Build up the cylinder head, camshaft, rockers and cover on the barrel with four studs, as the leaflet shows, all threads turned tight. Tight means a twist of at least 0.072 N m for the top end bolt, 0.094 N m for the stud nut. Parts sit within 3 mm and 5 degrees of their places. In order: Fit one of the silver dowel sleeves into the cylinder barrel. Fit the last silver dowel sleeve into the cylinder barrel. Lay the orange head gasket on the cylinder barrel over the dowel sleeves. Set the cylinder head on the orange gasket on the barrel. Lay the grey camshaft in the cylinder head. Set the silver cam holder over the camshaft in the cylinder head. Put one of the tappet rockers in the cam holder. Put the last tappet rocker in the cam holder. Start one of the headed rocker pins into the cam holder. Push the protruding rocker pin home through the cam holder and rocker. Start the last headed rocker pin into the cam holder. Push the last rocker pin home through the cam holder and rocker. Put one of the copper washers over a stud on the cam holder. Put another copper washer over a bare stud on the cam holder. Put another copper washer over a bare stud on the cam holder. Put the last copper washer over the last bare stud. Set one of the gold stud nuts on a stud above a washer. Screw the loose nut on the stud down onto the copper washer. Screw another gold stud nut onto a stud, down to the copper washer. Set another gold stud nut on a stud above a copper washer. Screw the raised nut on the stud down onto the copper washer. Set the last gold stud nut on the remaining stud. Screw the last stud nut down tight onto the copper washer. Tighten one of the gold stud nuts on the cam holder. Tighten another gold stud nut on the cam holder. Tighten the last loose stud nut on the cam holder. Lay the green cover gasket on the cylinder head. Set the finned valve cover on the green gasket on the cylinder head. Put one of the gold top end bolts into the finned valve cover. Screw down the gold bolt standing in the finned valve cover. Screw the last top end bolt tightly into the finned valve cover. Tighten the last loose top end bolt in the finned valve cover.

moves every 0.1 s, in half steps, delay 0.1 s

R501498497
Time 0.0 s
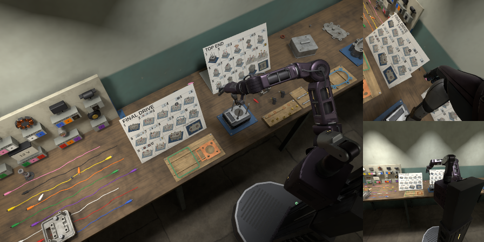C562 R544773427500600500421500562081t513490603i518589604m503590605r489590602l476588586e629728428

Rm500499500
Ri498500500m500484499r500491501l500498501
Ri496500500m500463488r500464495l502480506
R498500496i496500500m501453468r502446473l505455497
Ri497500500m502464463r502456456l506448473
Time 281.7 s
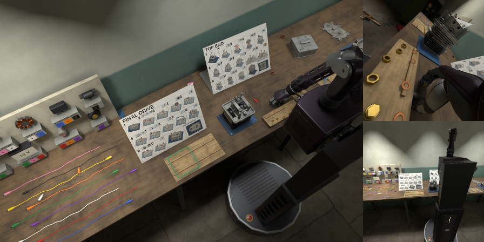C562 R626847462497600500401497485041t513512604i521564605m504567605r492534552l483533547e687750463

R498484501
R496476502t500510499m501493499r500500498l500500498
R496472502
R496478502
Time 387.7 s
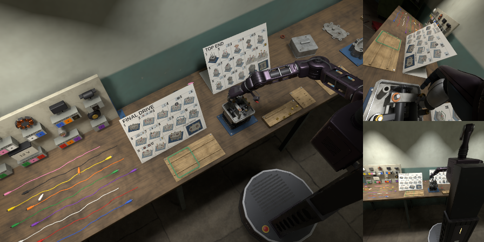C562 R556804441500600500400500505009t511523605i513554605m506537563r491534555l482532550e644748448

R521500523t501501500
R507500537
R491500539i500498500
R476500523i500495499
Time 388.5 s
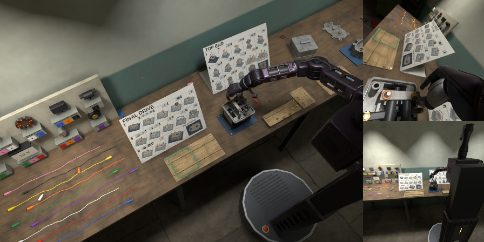C562 R554804444500600500400500505011t507522605i513553605m506537563r491534555l482532550e643748447

R520498474t507505500e519496511
R526500498
R521500523t500501500
R508500538
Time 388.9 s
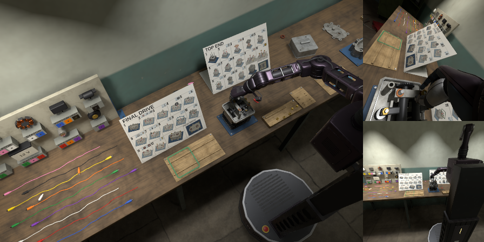C562 R558804441500600500400500505008t514525605i513554605m506537563r491534555l482532550e646748449

R491500540
R476502523
R471500492
R478498466
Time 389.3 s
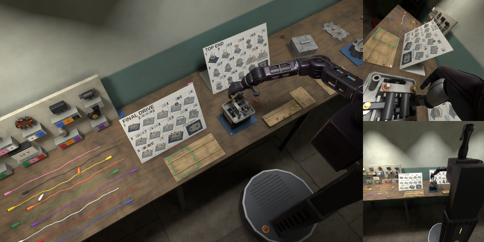C562 R555804448500600500400500505008t513525605i513554606m506537563r491534555l482532550e645747449

R494498458
R511500461
R520498474t507505500
R525498501t504504499
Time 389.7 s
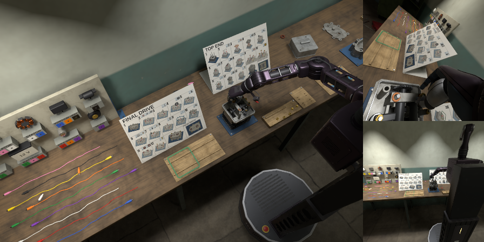C562 R556804441500600500400500505009t511523605i513553605m506537563r491534555l482532550e644748448

R521500523t501501500
R508500538e508486507
R491500540t499499500e488488499
R476502523
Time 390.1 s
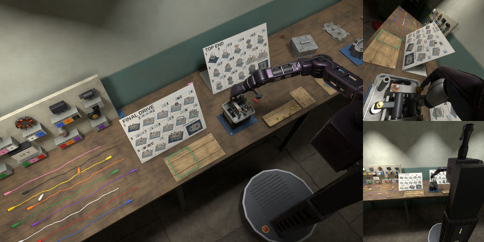C562 R558804446500600500400500505009t513525605i512557606m506537563r491534555l482532550e647747450

R471500492
R478498466
R494498458
R511500461
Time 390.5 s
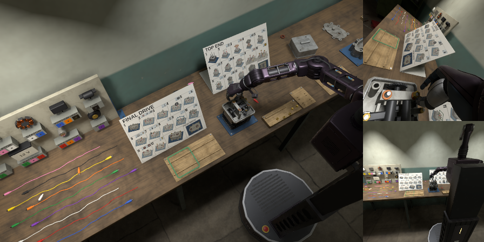C562 R554804444500600500400500505011t507522605i513554605m506537563r491534555l482532550e642747448

R523500475t507505500
R526500498
R520500521t501501500
R507500539
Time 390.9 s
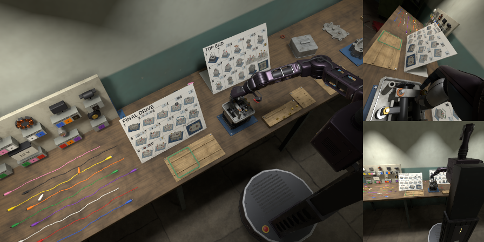C562 R558804441500600500400500505008t513525605i513554606m506537563r491534555l482532550e646748449

R491500540
R476500523
R472498494
R478498466
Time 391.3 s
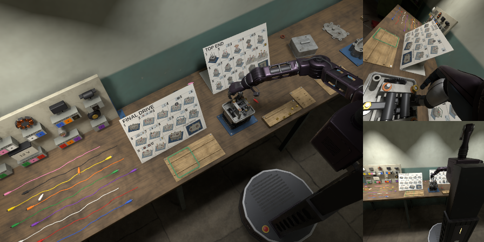C562 R555804448500600500400500505008t513525605i513554606m506537563r491534555l482532550e645747449

R494500458e492496497
R511500461
R521498476t506505500
R526500498t503504499
